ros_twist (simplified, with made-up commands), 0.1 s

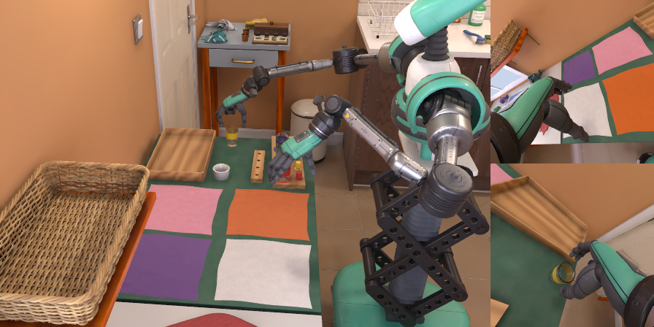R 665 -290 873, 1 0 -100, 100 1 1, 70, tips 15 4 124, 24 89 125, 6 89 125, -10 40 66, -22 39 60. L 426 305 1035, 0 0 -100, -95 -30 0, 96, tips 15 12 123, 21 -106 124, 4 -106 125, -13 -107 122, -28 -104 102. Base. Camera 437 1499 1782, 8 -85 -52, -99 -10 1

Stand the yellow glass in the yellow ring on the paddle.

right_twist: {linear: {x: 0.001, y: -0.002, z: -0.050}, angular: {x: 0.00, y: 0.00, z: 0.00}}
right_gripper: {position: 0.063}
right_thumb: {thumb_x: 0.000, thumb_y: -0.048, thumb_z: 0.000}
right_index: {index_x: 0.000, index_y: 0.019, index_z: 0.000}
right_middle: {middle_x: 0.000, middle_y: 0.009, middle_z: 0.000}
right_ring: {ring_x: 0.011, ring_y: -0.001, ring_z: 0.005}
right_little: {little_x: 0.000, little_y: 0.000, little_z: 0.010}
left_twist: {linear: {x: 0.000, y: 0.000, z: 0.000}, angular: {x: 0.00, y: 0.00, z: 0.00}}
left_gripper: {position: 0.096}
left_thumb: {thumb_x: 0.000, thumb_y: 0.000, thumb_z: 0.000}
left_index: {index_x: 0.000, index_y: 0.000, index_z: 0.000}
left_middle: {middle_x: 0.000, middle_y: 0.000, middle_z: 0.000}
left_ring: {ring_x: 0.000, ring_y: 0.000, ring_z: 0.000}
left_little: {little_x: 0.000, little_y: 0.000, little_z: 0.000}
cmd_vel: {linear: {x: 0.000, y: 0.000}, angular: {z: 0.00}}
